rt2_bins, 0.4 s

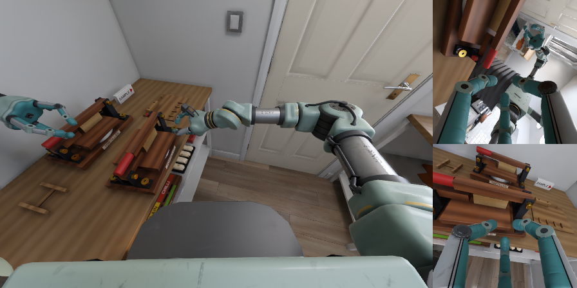R 528 146 149, 27 84 -48, 90 -40 -19, 32, tips 0 -24 147, 21 12 147, -20 12 147. L 417 443 253, -14 -87 -47, 82 -37 44, 32, tips 0 24 146, 21 -12 146, -21 -12 147. Base. Camera 103 2 556, 64 -1 -77, -1 -100 0

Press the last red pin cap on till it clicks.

0 128 128 129 128 128 128 198 128 128 128 128 128 128 128 128 128 128 128 128 128 128 128 198 128 128 128 128 128 128 128 128 128 128 128 128
